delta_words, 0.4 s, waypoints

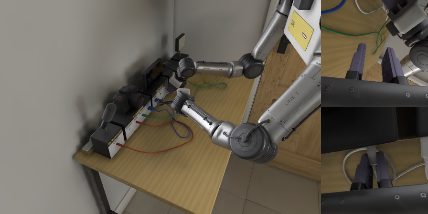R 41 669 994, -44 87 23, 46 0 89, 11. L 94 610 837, 11 48 87, 6 -88 48, 30. Base. Camera 1493, -1 62 78, 100 2 0

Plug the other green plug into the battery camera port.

R left 14 up 7 away 7 tipaway 1 tipleft 2 close 11 L left 3 up 2 away 2 tipaway 0
